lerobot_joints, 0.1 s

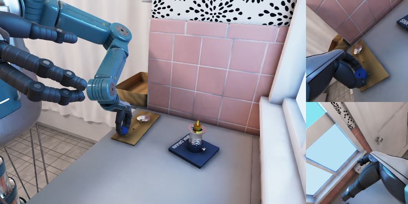R joints 40 -6 -31 134 -8 -109 112, 476 -20 396, 57 75 -33, 67 -66 -34, 96, tips 15 -12 123, 21 106 124, 4 106 125. L joints 61 54 -97 118 48 -109 170, 317 337 38, 0 2 -100, 14 -99 -2, 34, tips 15 -17 125, 24 -65 126, 6 -68 125. Torso joints 372. Base. Camera 695 -228 469, -37 82 -43, 90 43 3
{"right_j1.pos": 40.2, "right_j2.pos": -6.0, "right_j3.pos": -31.3, "right_j4.pos": 134.1, "right_j5.pos": -7.6, "right_j6.pos": -108.8, "right_j7.pos": 111.7, "right_grip.pos": 100, "right_thumb_x.pos": 15.0, "right_thumb_y.pos": -12.0, "right_thumb_z.pos": 123.1, "right_index_x.pos": 21.2, "right_index_y.pos": 105.6, "right_index_z.pos": 124.2, "right_middle_x.pos": 4.1, "right_middle_y.pos": 106.3, "right_middle_z.pos": 125.3, "left_j1.pos": 61.1, "left_j2.pos": 53.7, "left_j3.pos": -97.1, "left_j4.pos": 118.3, "left_j5.pos": 48.1, "left_j6.pos": -108.5, "left_j7.pos": 169.8, "left_grip.pos": 35, "left_thumb_x.pos": 15.1, "left_thumb_y.pos": -17.0, "left_thumb_z.pos": 124.5, "left_index_x.pos": 23.6, "left_index_y.pos": -64.6, "left_index_z.pos": 125.7, "left_middle_x.pos": 6.3, "left_middle_y.pos": -67.6, "left_middle_z.pos": 125.1, "t1.pos": 371.8, "forward.pos": 0.0, "left.pos": 0.0, "turn_left.pos": 0.0}

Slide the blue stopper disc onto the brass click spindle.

{"right_j1.pos": 40.2, "right_j2.pos": -6.0, "right_j3.pos": -31.3, "right_j4.pos": 134.0, "right_j5.pos": -7.6, "right_j6.pos": -108.7, "right_j7.pos": 111.8, "right_grip.pos": 100, "right_thumb_x.pos": 15.0, "right_thumb_y.pos": -12.0, "right_thumb_z.pos": 123.1, "right_index_x.pos": 21.2, "right_index_y.pos": 105.6, "right_index_z.pos": 124.3, "right_middle_x.pos": 4.0, "right_middle_y.pos": 106.3, "right_middle_z.pos": 125.3, "left_j1.pos": 65.0, "left_j2.pos": 53.8, "left_j3.pos": -94.5, "left_j4.pos": 116.9, "left_j5.pos": 50.7, "left_j6.pos": -110.3, "left_j7.pos": 164.2, "left_grip.pos": 20, "left_thumb_x.pos": 15.2, "left_thumb_y.pos": -26.2, "left_thumb_z.pos": 123.4, "left_index_x.pos": 22.8, "left_index_y.pos": -59.1, "left_index_z.pos": 124.2, "left_middle_x.pos": 6.2, "left_middle_y.pos": -63.2, "left_middle_z.pos": 123.8, "t1.pos": 371.9, "forward.pos": -0.1, "left.pos": 0.1, "turn_left.pos": 0.0}
